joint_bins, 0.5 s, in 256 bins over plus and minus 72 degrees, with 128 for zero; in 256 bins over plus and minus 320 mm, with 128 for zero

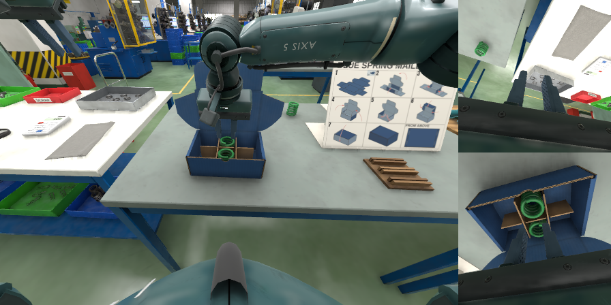R joints 121 13 -102 93 -76 81 -98, 462 8 134, 28 -1 -96, 6 100 1, 26. L joints 126 51 -90 71 87 -99 29, 554 390 313, 48 10 -87, -19 98 1, 26. Torso joints 243. Base. Head 0 40. Camera 114 0 360, 76 0 -65, 0 -100 0

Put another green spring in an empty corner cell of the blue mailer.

128 128 128 128 128 128 128 60 128 128 128 128 128 128 128 60 128 131 127 124 128 128
